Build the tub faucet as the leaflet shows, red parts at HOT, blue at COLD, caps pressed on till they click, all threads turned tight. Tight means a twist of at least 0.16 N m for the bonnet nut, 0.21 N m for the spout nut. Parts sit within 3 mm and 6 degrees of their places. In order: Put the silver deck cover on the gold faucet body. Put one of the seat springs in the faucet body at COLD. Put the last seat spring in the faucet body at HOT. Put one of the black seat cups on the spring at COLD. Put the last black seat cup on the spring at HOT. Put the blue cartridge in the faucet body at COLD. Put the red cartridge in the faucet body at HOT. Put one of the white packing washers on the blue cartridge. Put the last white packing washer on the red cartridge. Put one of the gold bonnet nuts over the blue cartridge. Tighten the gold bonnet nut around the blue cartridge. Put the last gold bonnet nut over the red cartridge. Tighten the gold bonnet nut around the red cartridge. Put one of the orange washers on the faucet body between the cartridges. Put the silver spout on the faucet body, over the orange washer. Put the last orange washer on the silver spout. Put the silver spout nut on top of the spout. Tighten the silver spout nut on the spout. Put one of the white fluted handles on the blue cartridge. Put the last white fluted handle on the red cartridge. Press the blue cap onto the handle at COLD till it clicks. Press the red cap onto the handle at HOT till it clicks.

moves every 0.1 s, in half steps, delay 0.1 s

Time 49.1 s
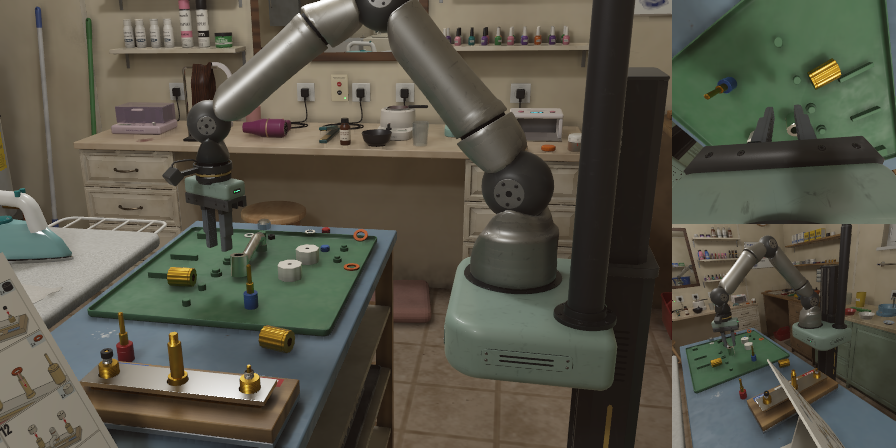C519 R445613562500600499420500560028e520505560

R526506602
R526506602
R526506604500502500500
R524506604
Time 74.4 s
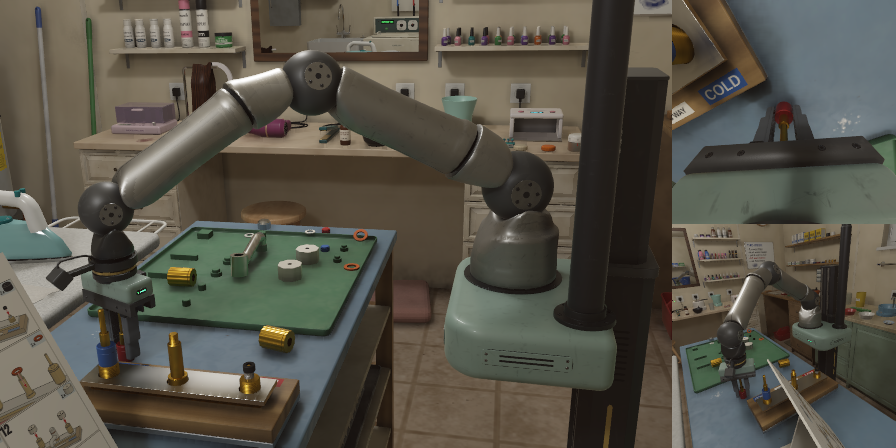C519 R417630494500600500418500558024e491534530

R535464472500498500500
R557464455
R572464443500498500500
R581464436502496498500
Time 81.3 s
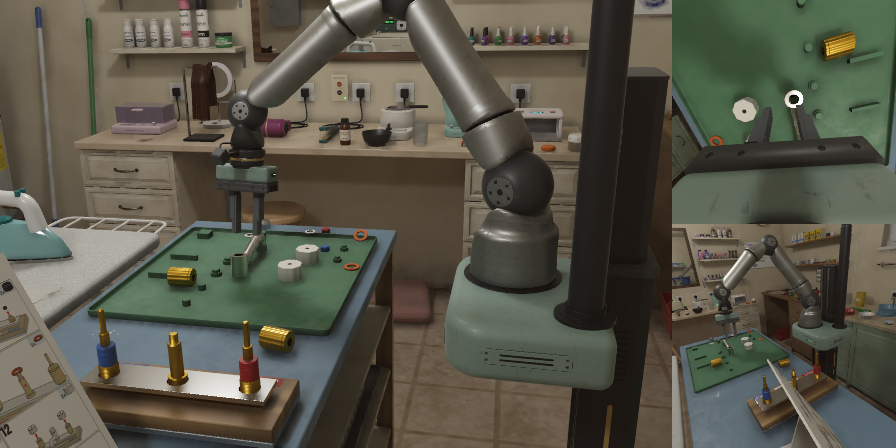C519 R455612577494599486407500537034e532502571

R488516604496494500500
R488516606496496502500
R488516606496496502500
R488516604498496502500
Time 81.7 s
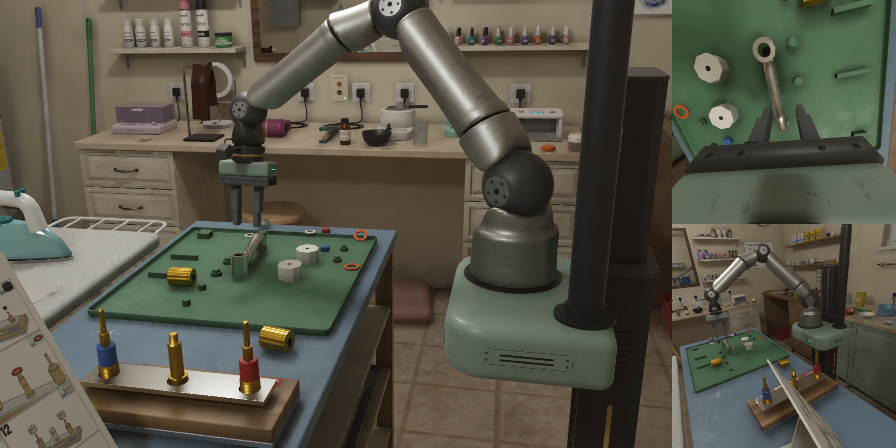C519 R452615600494598482405500533034e530511584

R488518604498496502500
R488518600
R488518590498498500500
R492518571
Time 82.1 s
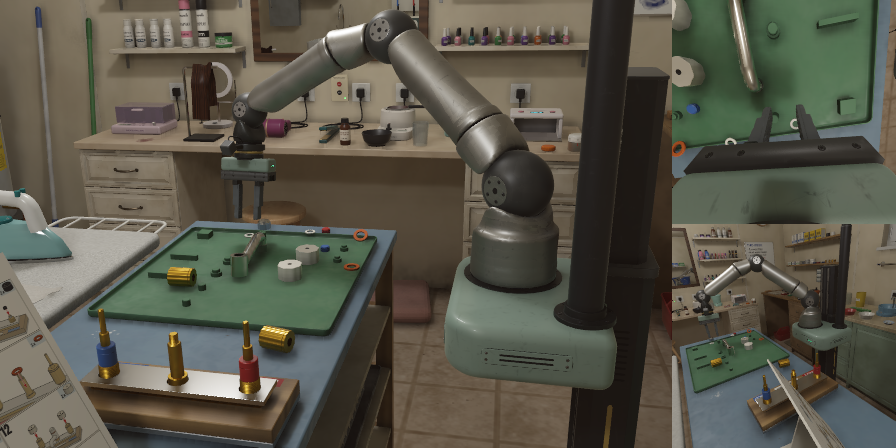C519 R449619623494598480405500530034e527523596

R496518553
R496514533
R496512517
R499508506
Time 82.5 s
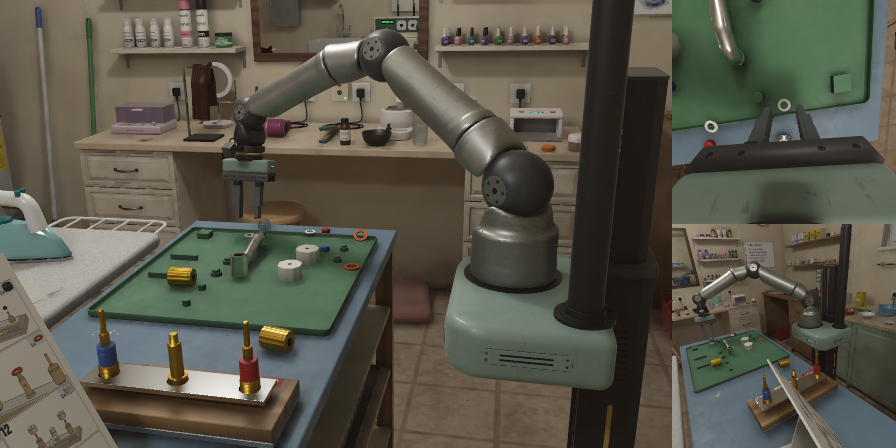C519 R448622633494598480405500530034e524532601

hold
hold
hold
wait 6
R500516496504500500500
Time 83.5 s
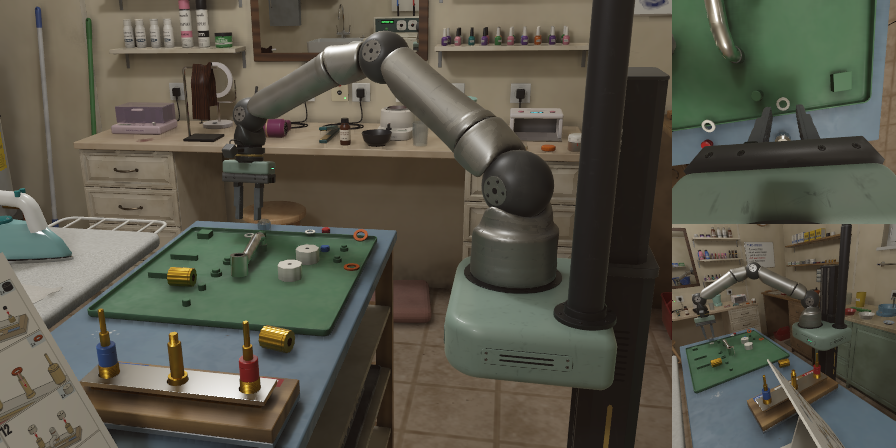C519 R448623633494598480405500530034e524533602

R501532492508500497500
R501534492510500497500
R500530496508500499500
R500522498504500500500
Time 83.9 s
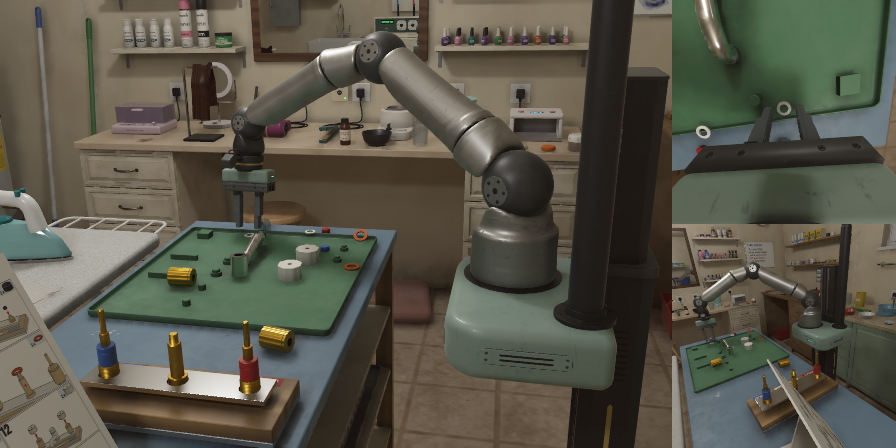C519 R448628632496599485405500530034e523533600

R500516498502500498497
R500510498
R500506500500500500497
hold
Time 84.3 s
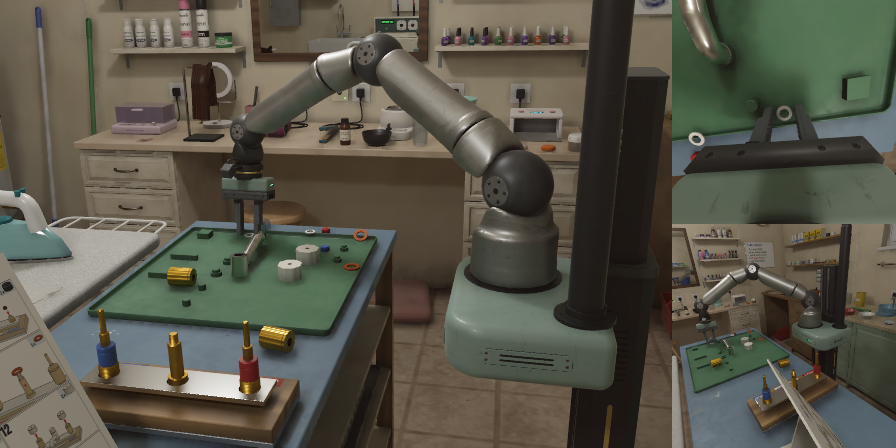C519 R448632631496599487405500530031e521534600

R500502500
R500502500500500500497
hold
R500502500500500500497
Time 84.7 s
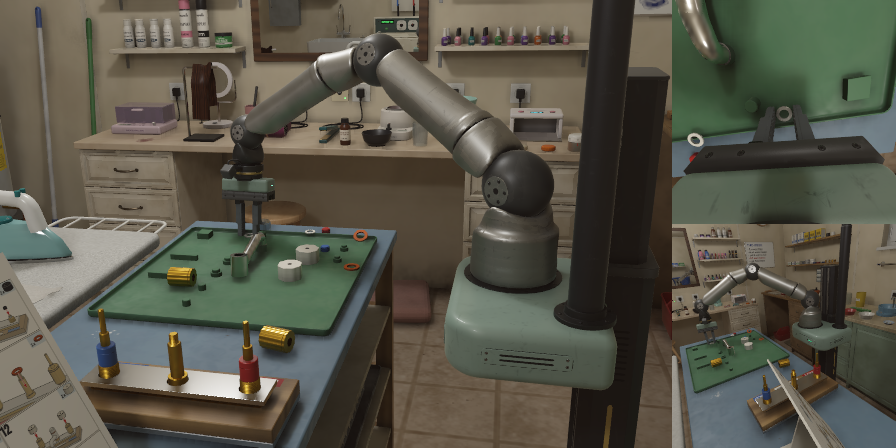C519 R448632631496599487405500530025e521534600

hold
R502502500500500500497
hold
R502502500500500500497
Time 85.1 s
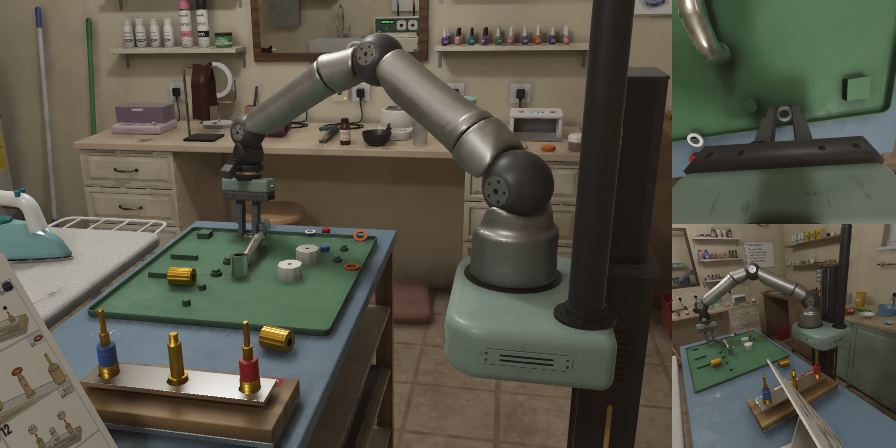C519 R448632631496599487405500530021e521533600

hold
hold
R500486500
R500472496
R495464478
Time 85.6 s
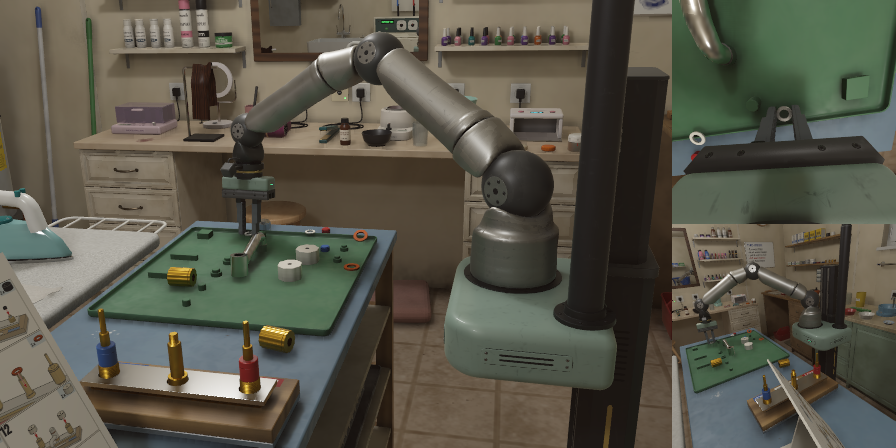C519 R448630631496599487405500530021e522533600

R493468457
R488470431
R486474411
R482476399
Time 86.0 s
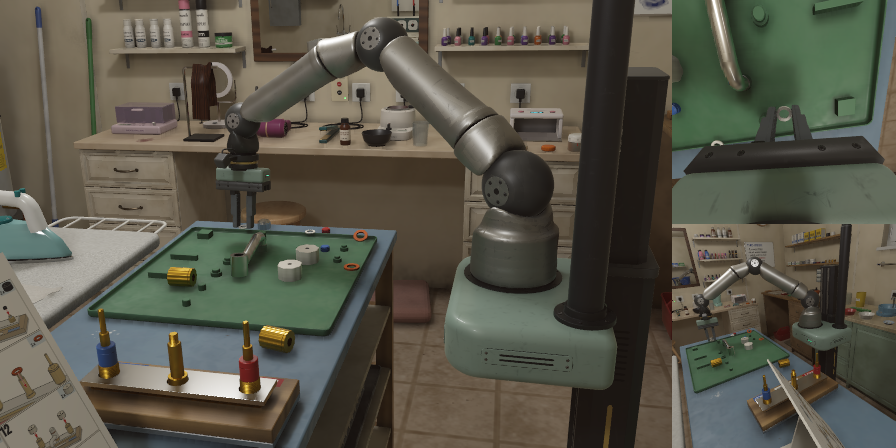C519 R446624620495599487405500530021e523526595

R482478397
R484478395500498498500
R484478395
R482480395
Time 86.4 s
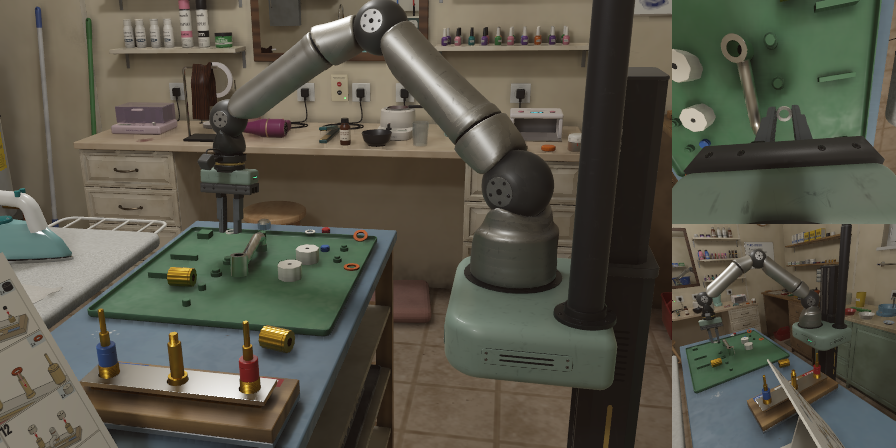C519 R443619597496599487404500529021e521517585

R482480397
R482480397
R482478397498498500500
R482478395
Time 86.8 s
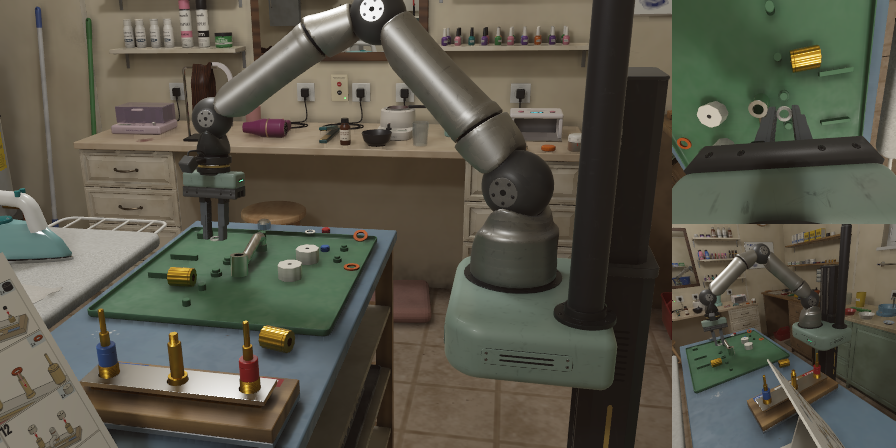C519 R439614574496599487404500529021e519512574

R482480395
R484480395
R484478397
R482478397500498500500
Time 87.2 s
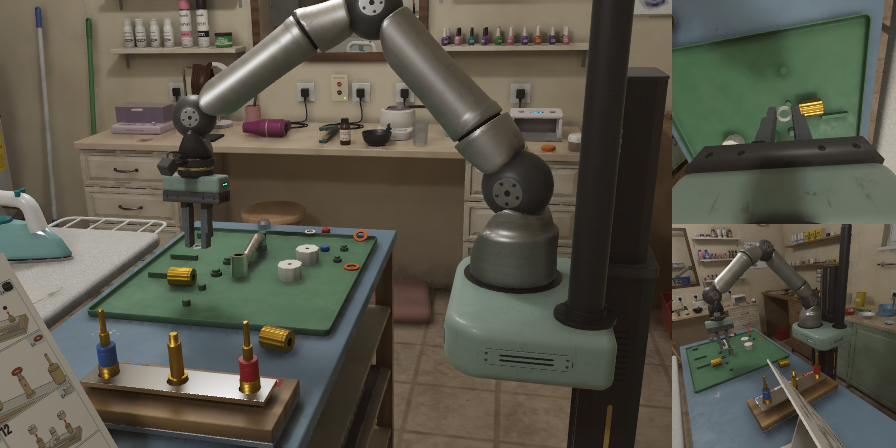C519 R435609551496599486404500528021e517509564

R482480395
R482480395
R482480397
R482480397
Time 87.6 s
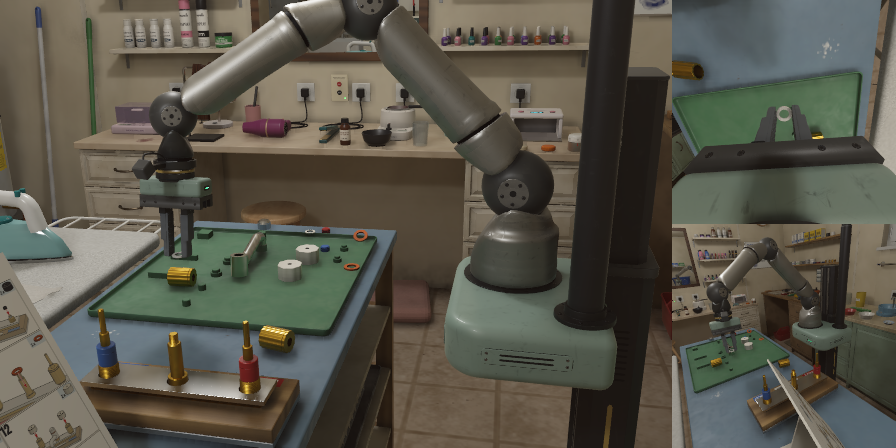C519 R431605528496599487404500528021e514508554

R482480397500498500500
R484480395
R482480395
R482478397
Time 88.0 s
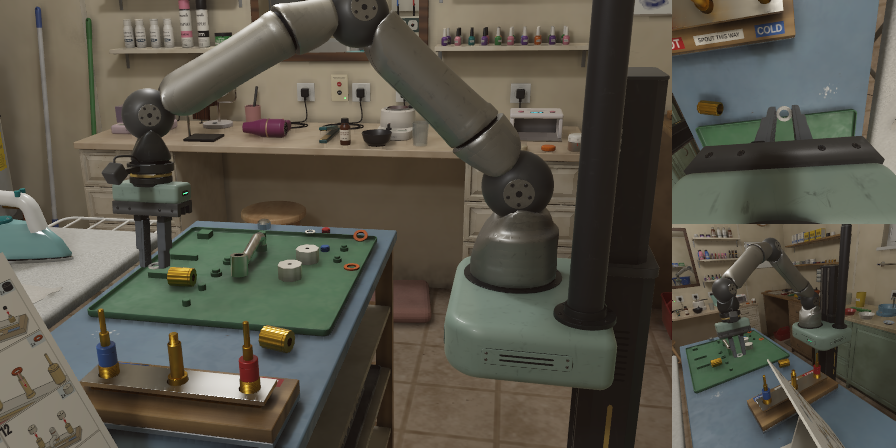C519 R427600505497599487404500527021e510510544

R482480397
R484480395
R484482397
R483484405500498502500
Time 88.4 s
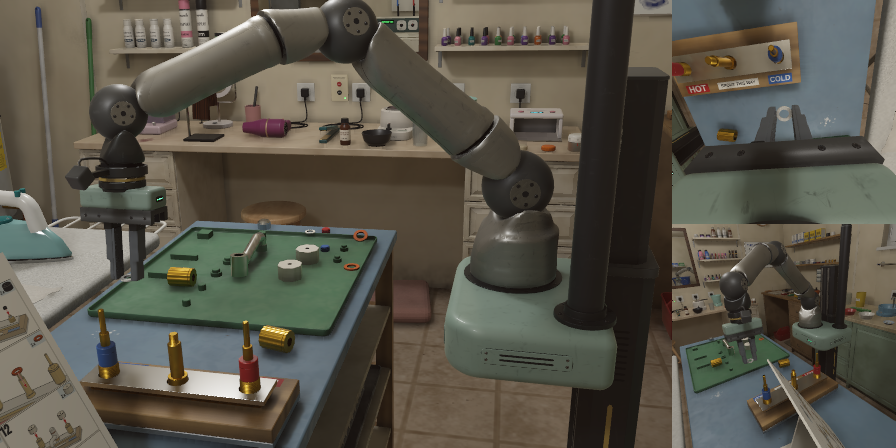C519 R424596482497599487404500527021e505515532

R484488417
R489496437
R493502457498500500500
R495504474
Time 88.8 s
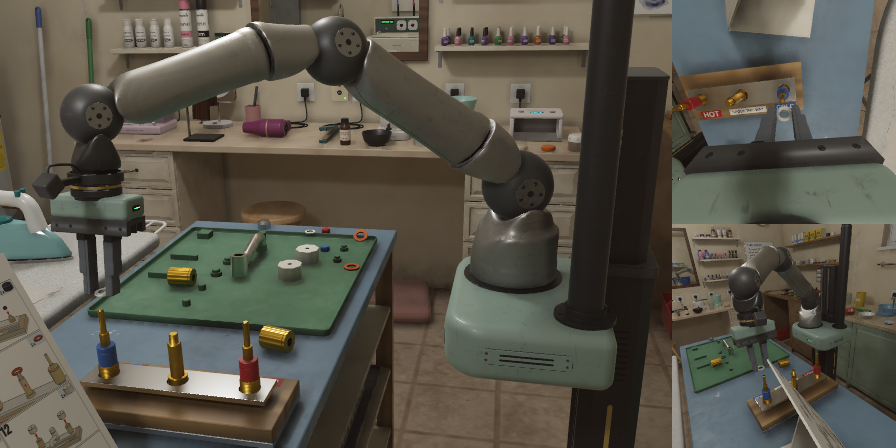C519 R421594466496599487403500526021e500522520

R498506486
hold
R500502500
hold
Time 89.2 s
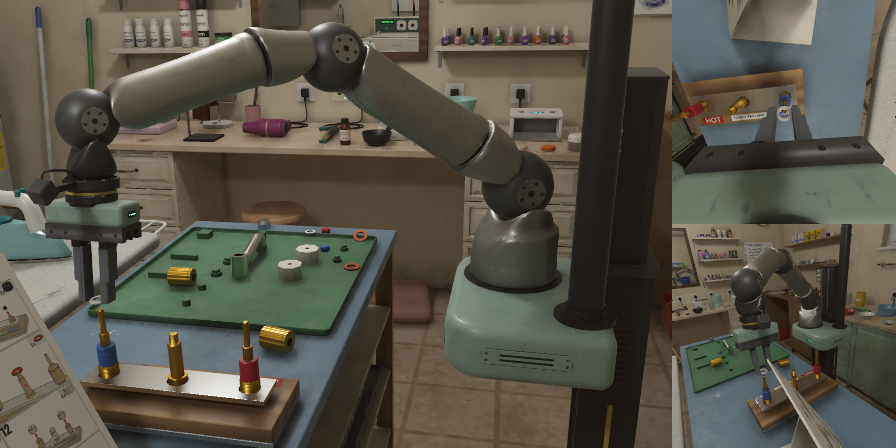C519 R420595463496599486403500526021e499524518

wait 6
R500512500
R500524500
R500528502
R500528502
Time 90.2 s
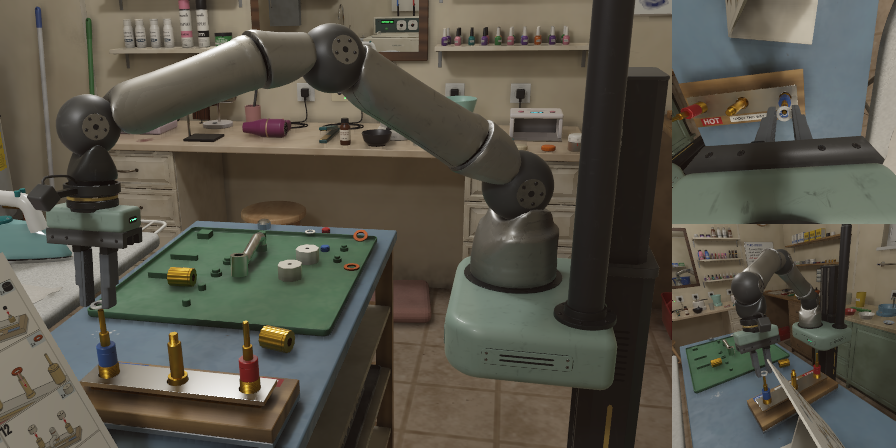C519 R421597463496599486403500526021e499525518

R500528500
R500526500
R500526500
R500526500
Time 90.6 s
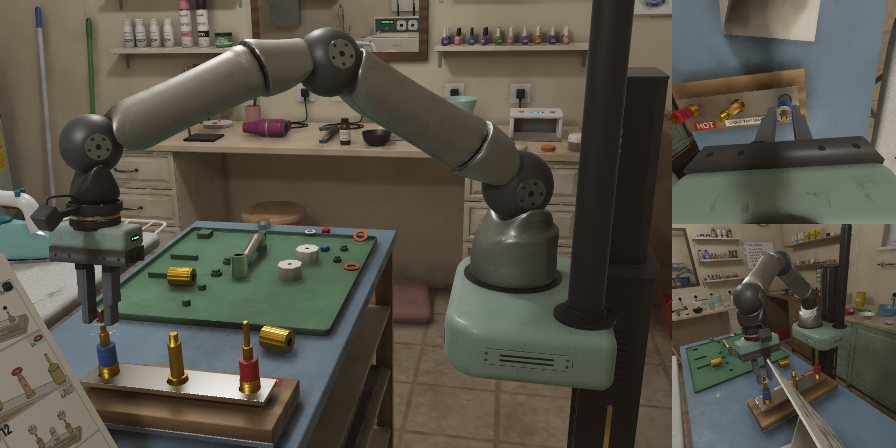C519 R421603463496599486403500526021e498526518

R500528500
R500524500
R500520500
R500514500
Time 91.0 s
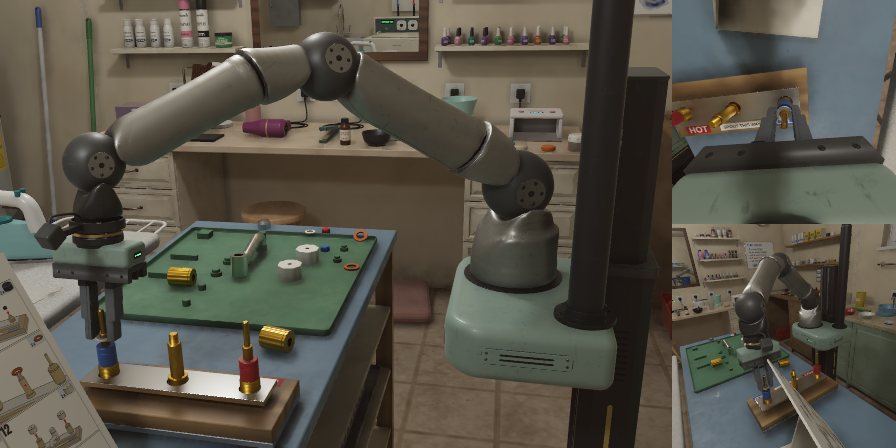C519 R420609464496599486403500526021e497528518

R500506500
hold
hold
hold
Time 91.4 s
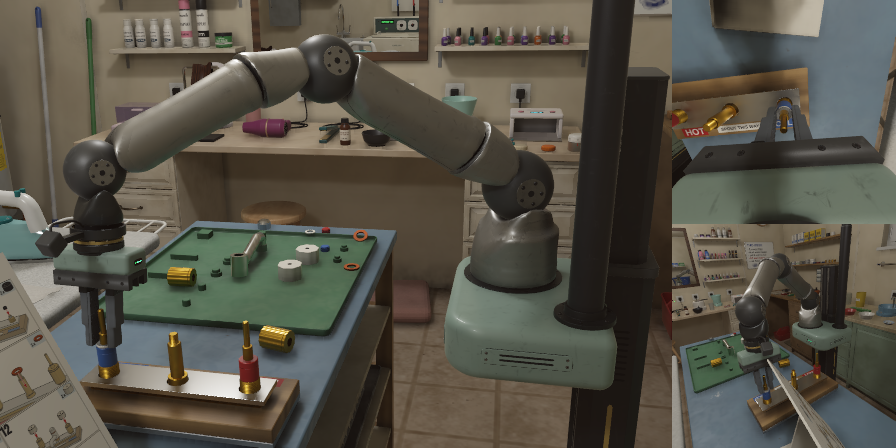C519 R420611464496599486403500526021e496528518

R500500500500500500511
hold
hold
hold
R500490500
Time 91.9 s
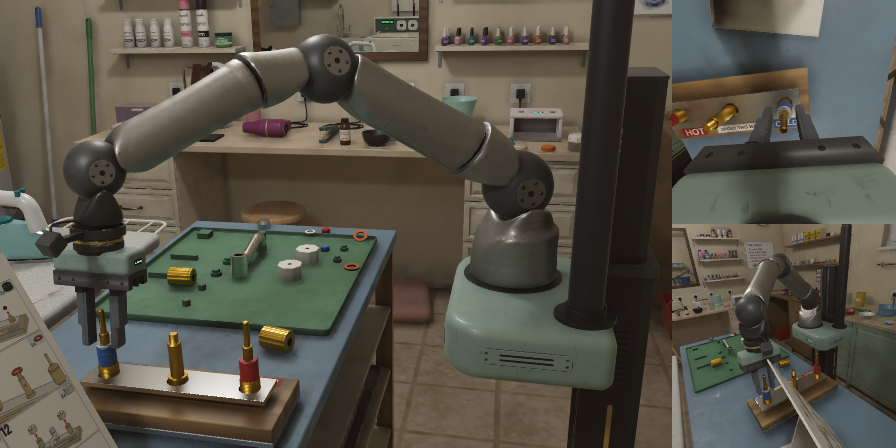C519 R420611464496599486403500526032e496528518

R500472500
R500452500
R500438498
R502440502
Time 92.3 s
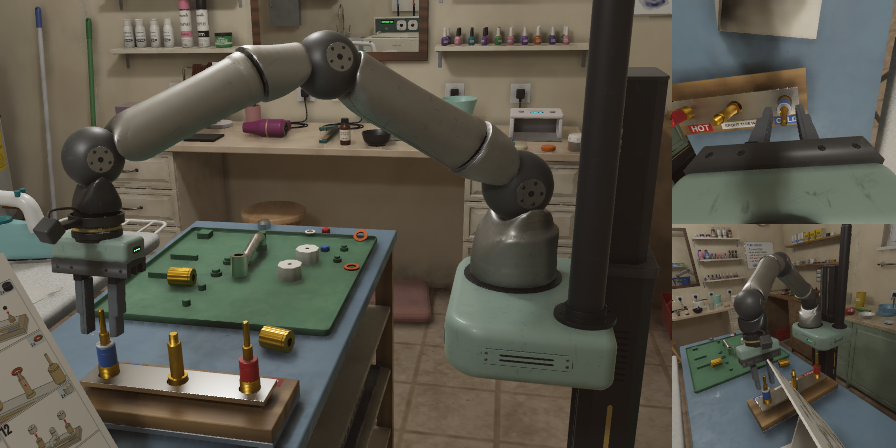C519 R420605464496599486403500526032e497526518

R503454510
R509474527502502500500
R518488548
R526498569500506498500
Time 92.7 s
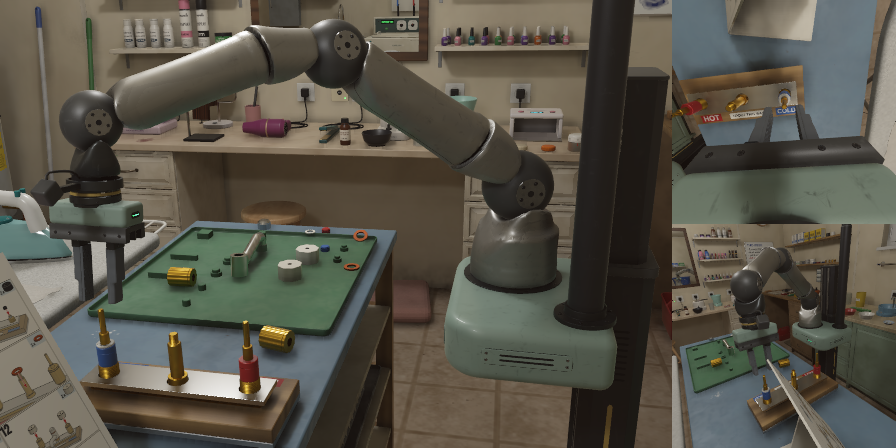C519 R421595466496599487404500526032e500522520

R533508589500512498500
R536514598502516500500
R538514600502520500500
R538516600504524498503
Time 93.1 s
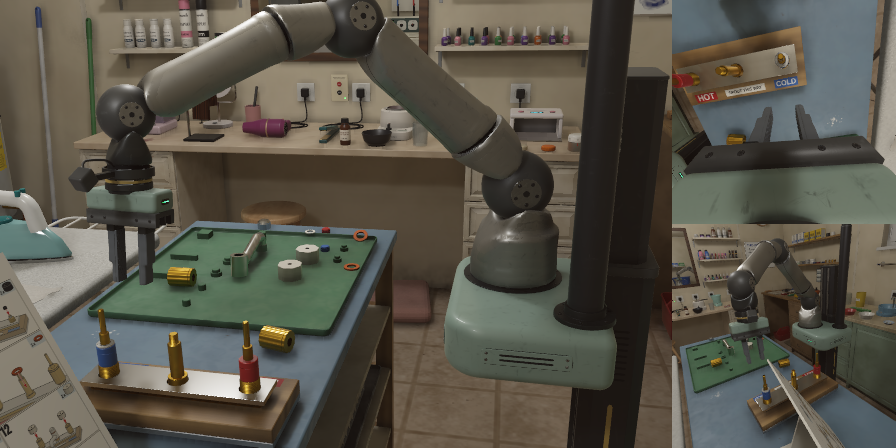C519 R428596484495599488406500534032e508512531

R538518600504524498500
R538518598502524498500
R536516598502526498500
R536516598504526498500
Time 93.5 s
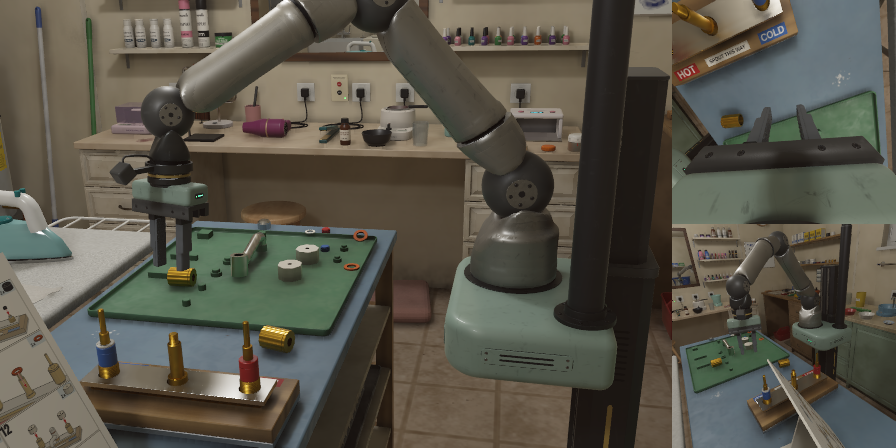C519 R436600506494599490414500550035e517504539

R538518600504524498500
R538518600502524498500
R538516600502524498500
R538516598504524498500
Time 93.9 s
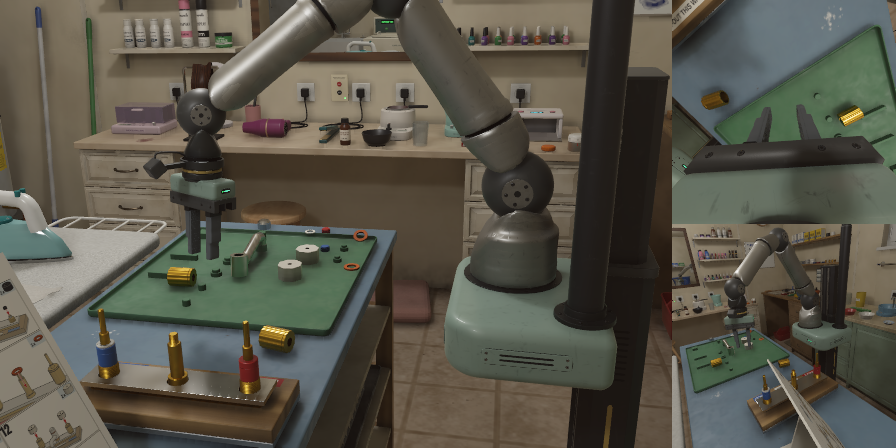C519 R445604528494600493425500566035e525499545

R538518598504524498500
R536518598502526498500
R538516600502526496500
R538516598502524496500
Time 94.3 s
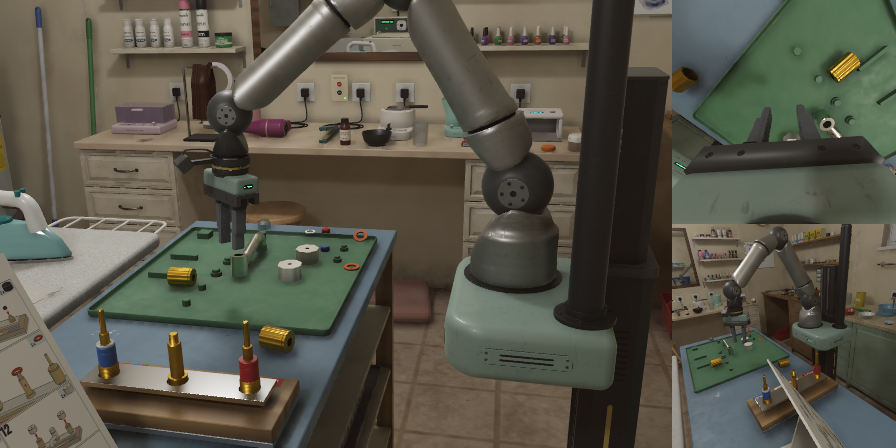C519 R453608550494600496439500579035e530497551

R538518598502524498500
R538518598502524498500
R538518600502524498500
R538516600502526498500
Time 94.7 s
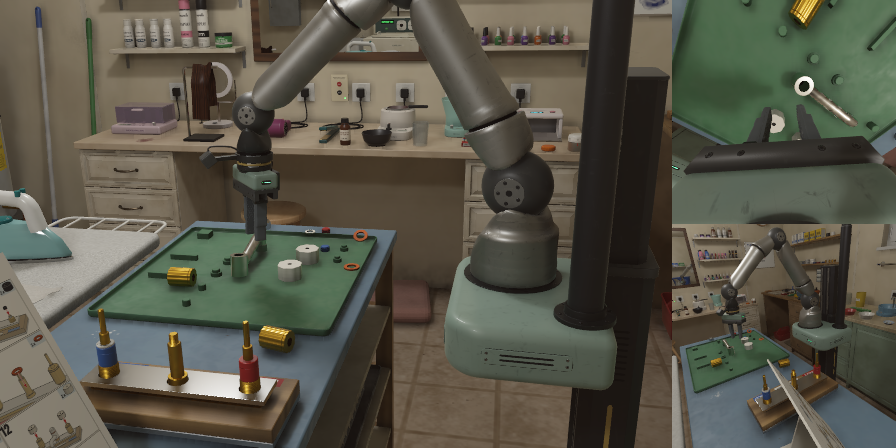C519 R461612572496600497455500589035e532497557

R538516598502526496500
R538516598502524496500
R538518598502524498500
R538518598502524498500
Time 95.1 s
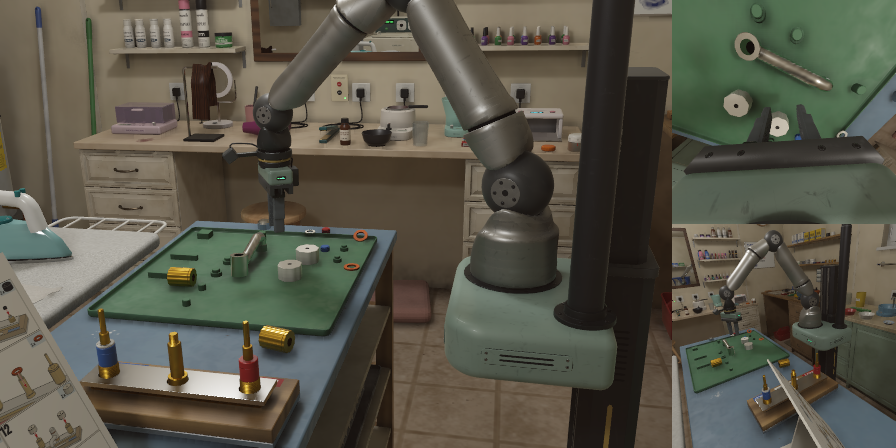C519 R469615594498600499472501596035e533499564

R538516598502522498500
R537516592502516498500e506520548
R532514585502510498500e505520546
R526512569500506500500e502518536
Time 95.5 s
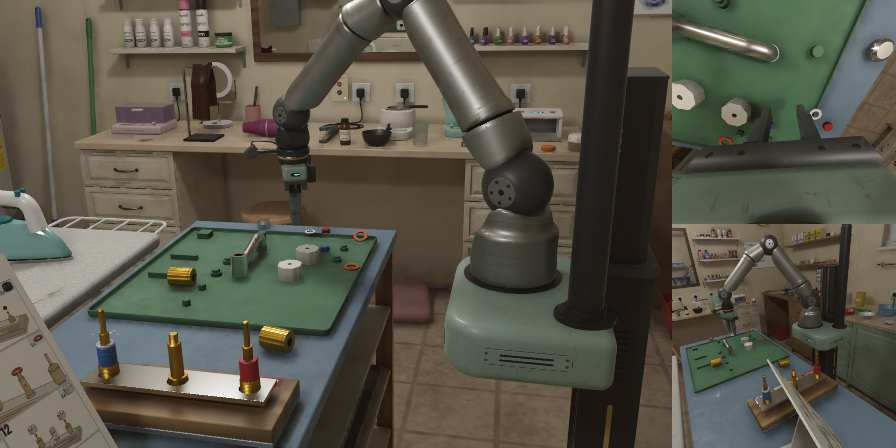C519 R477619615500600500488500599035e533502574

R518510548500504500500
R512506533
R506504519
R505502511
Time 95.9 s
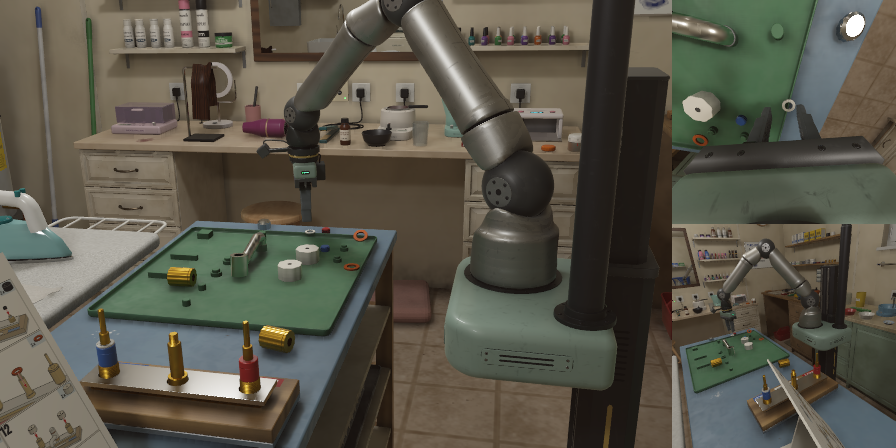C519 R482621627500600500491500600035e534506580

hold
hold
hold
hold
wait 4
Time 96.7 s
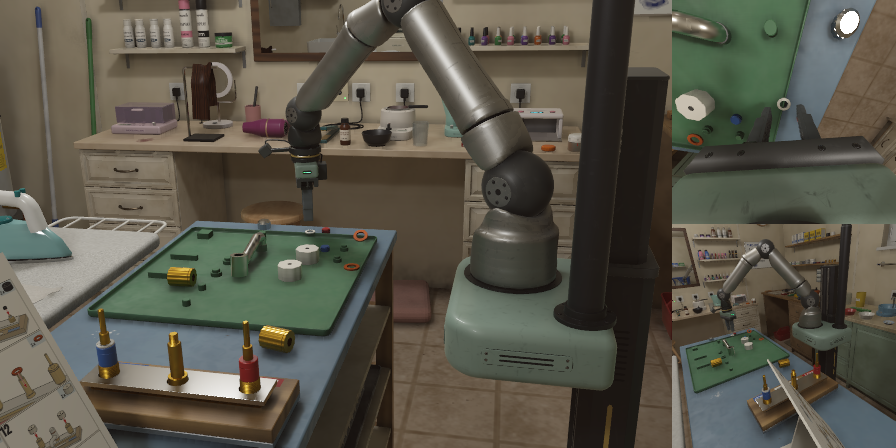C519 R482621628500600500491500600035e534506580

hold
R502514500
R504530500
R504534500
R504530500
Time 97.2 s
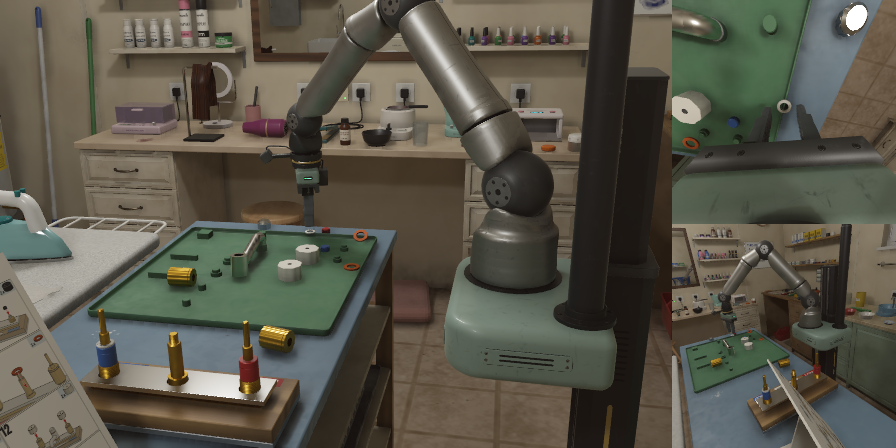C519 R483626628500600500491500600035e533507581

R502522500
R500514502500500500497
R500510500
R500508500500500500497
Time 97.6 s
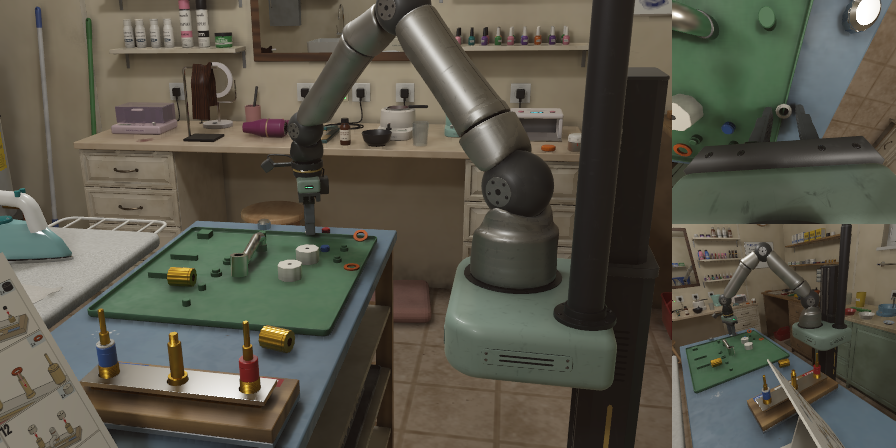C519 R483630629500600500491500600032e531509583

hold
hold
R500500500500500500497
hold
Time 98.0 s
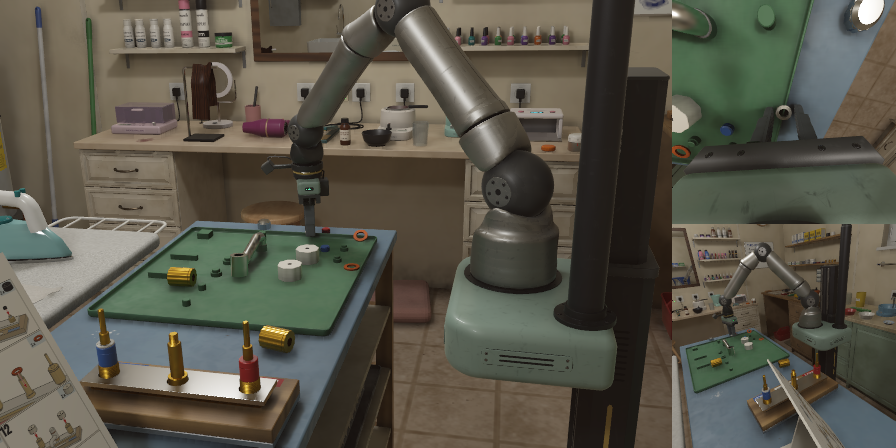C519 R483631628500600500491500600026e531510584

R500500500500500500497
hold
R500500500500500500497
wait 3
R500484498
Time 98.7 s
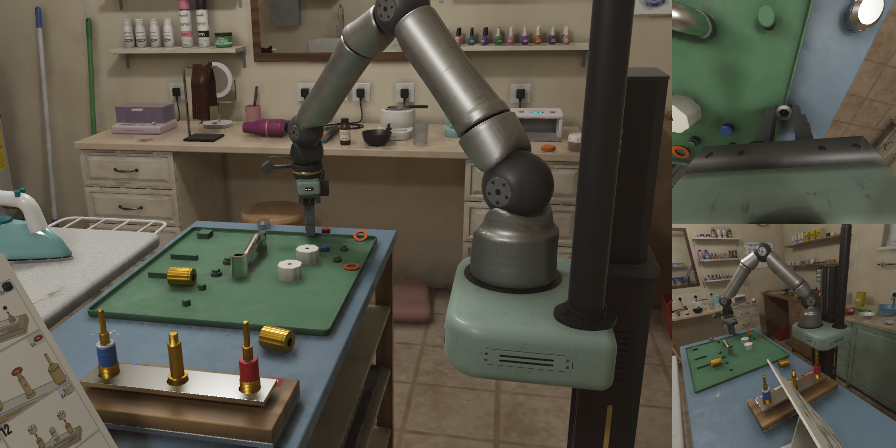C519 R483631628500600500491500600023e531510584

R501470494
R499466476
R497470454500498500500
R493472426500494500500
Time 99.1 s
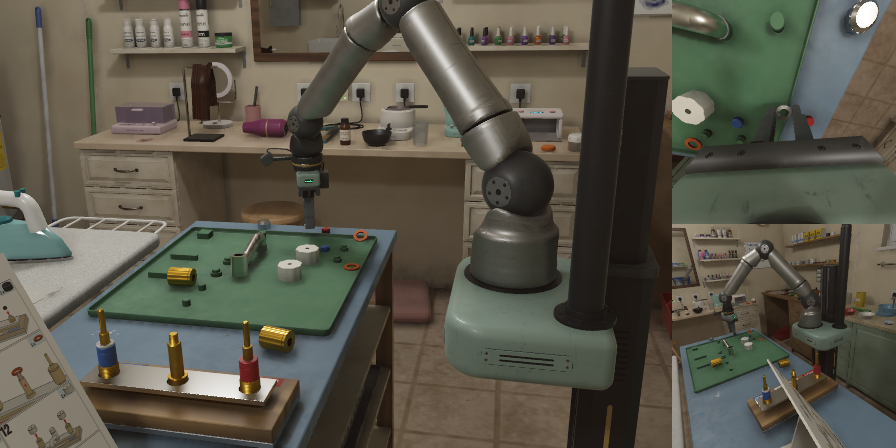C519 R483625625500600500491500600023e533507581

R491474406500492500500
R490476396500488500500
R491478392500484500500
R493480392500482500500
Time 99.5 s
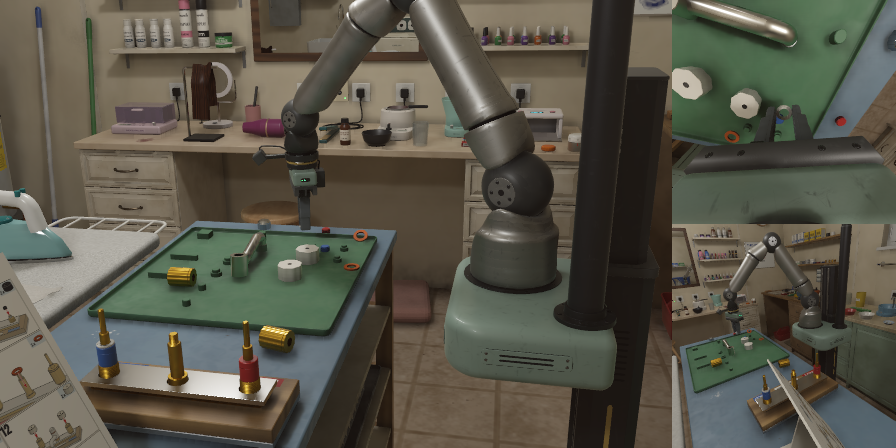C519 R481619604500600500483500599023e536499569

R491482392498482498500
R491482392498480498500
R491480392500480500500
R491480392500480500500
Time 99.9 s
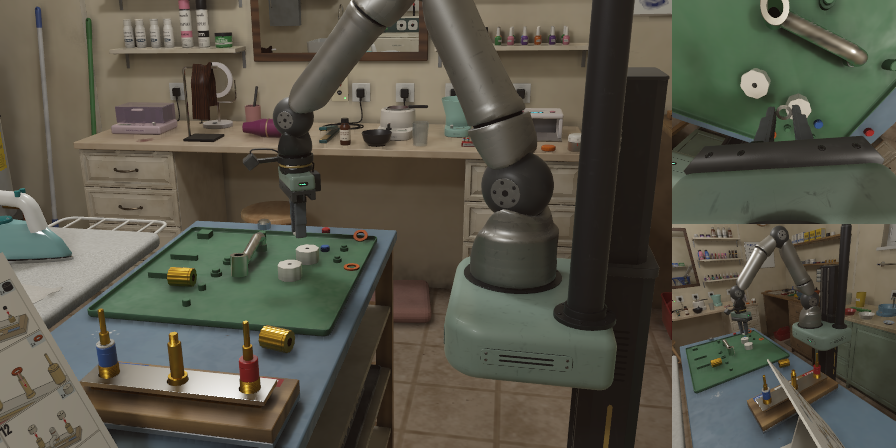C519 R480615580500600500469500595023e540494558

R491482392498480500500
R491482392498482500500
R491480392500482500500
R491480390500480498500
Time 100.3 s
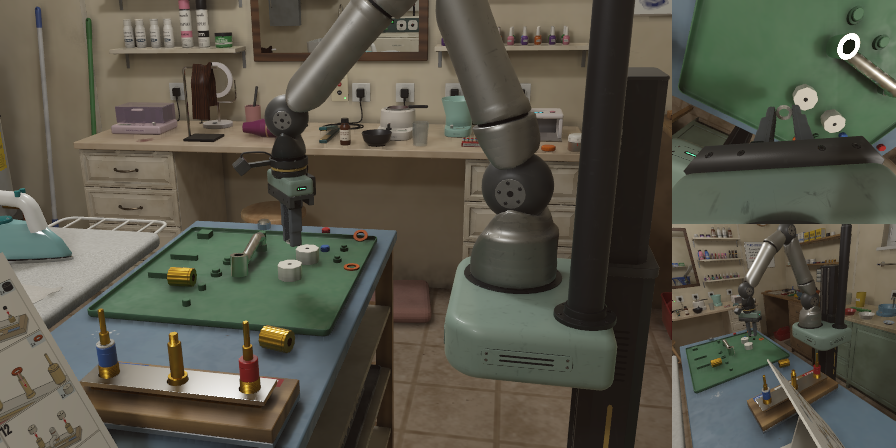C519 R478611556500600500456500590023e543491549

R491480392500480498500
R491480392498480500500
R491482392498480500500
R491482392500482500500
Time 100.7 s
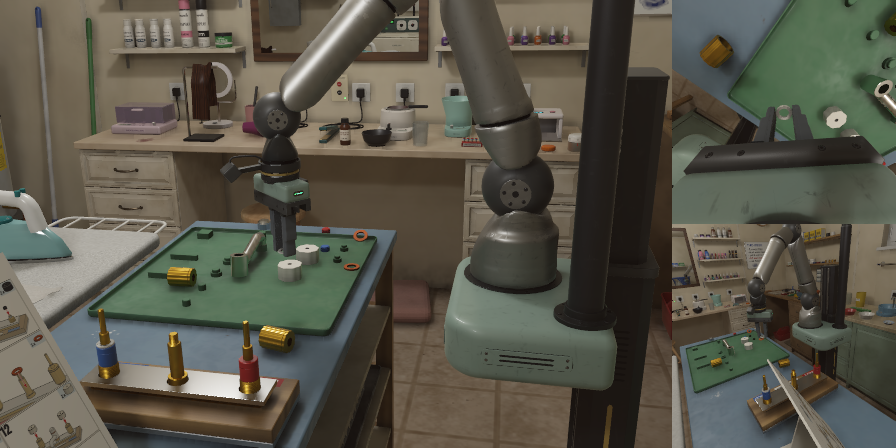C519 R476606532500600500443500582023e545489542

R491482392500482500500
R491482392498480500500
R491480392498480500500
R491480392500480500500
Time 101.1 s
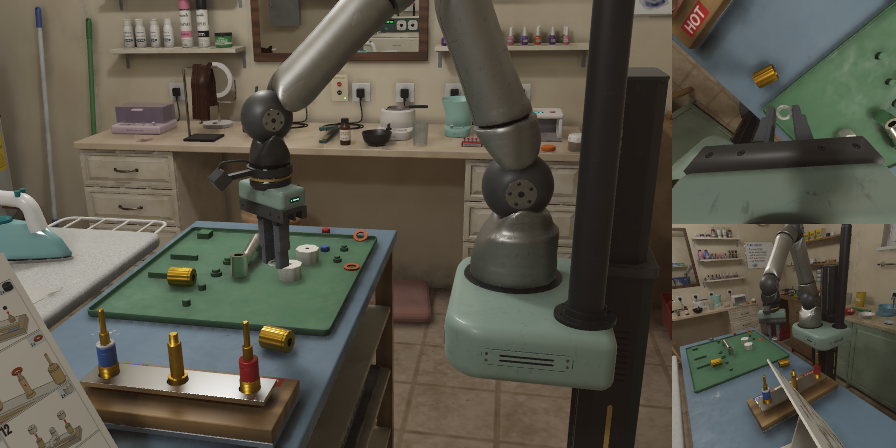C519 R474602509500600500431500573023e543490536

R491482392500482500500
R489482391498482500500
R489480391498480500500
R491480392500482500500
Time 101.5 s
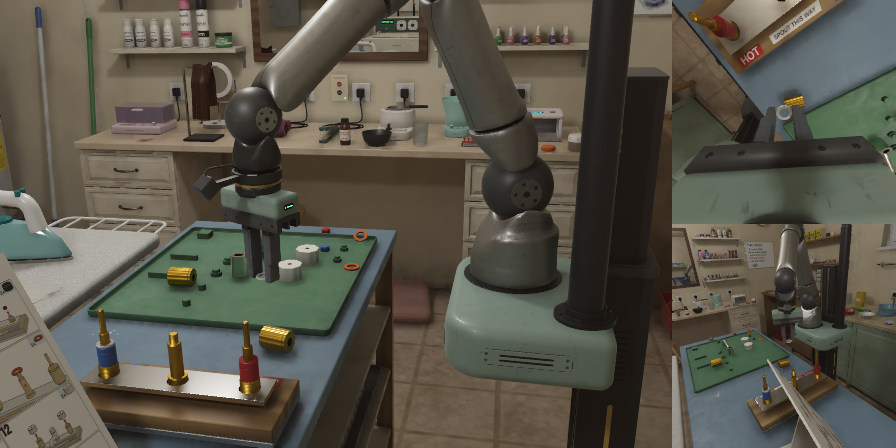C519 R472598485500600500421500562023e537493530

R492484394500484500500
R492486400500488500500
R494490412500492500500
R496496432
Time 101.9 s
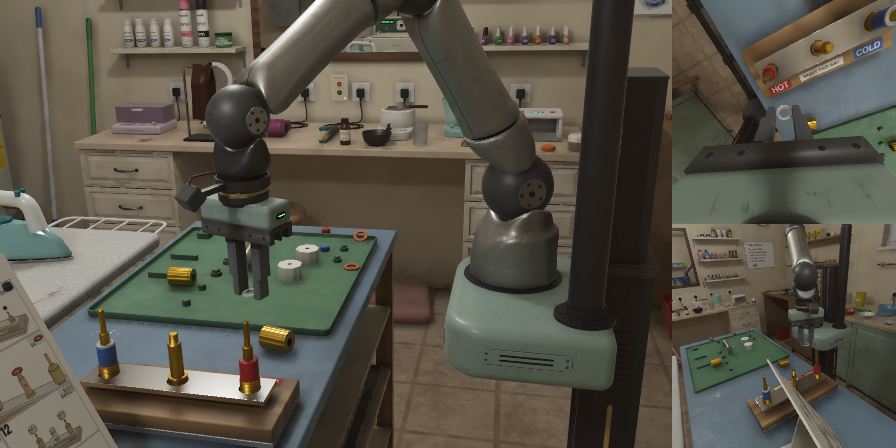C519 R471594462500600501415500553023e529497522

R496502452
R497506472
R498508486
hold
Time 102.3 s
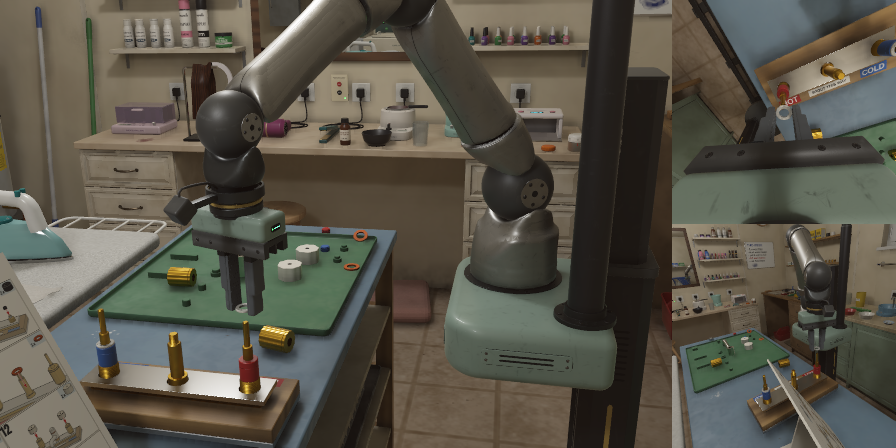C519 R470595453500600501415500552023e524501516

hold
hold
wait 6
R500512498
R500524498
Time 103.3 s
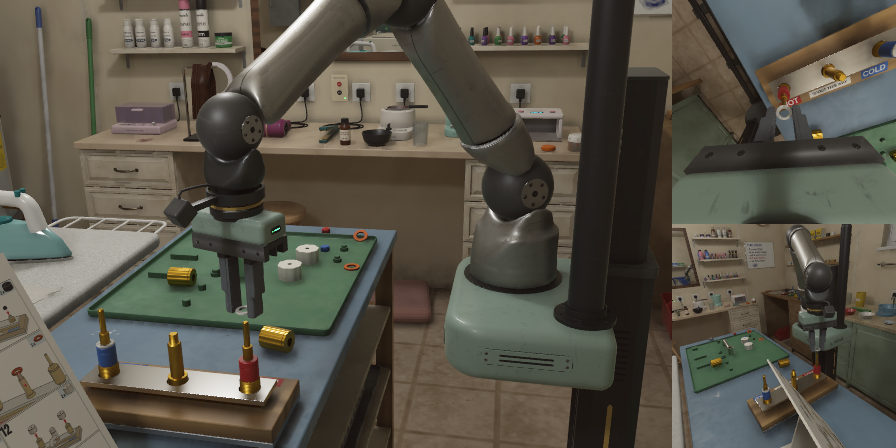C519 R470595453500600500415500552023e524501516

R500528500
R500526500
R500526500
R500528500
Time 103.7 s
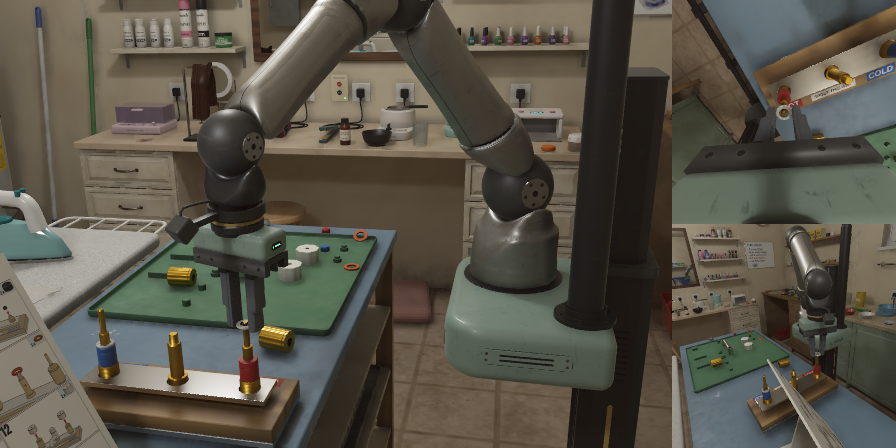C519 R470601452500600500415500552023e522503515

R500528500
R500528500
R500526500
R500524500
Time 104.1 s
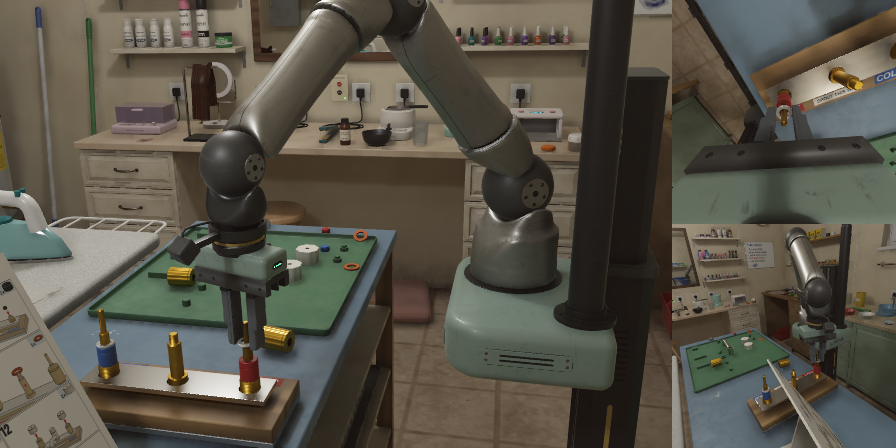C519 R470607452500600500415500552023e520505514

R500520500
R500512500
R500506500
hold
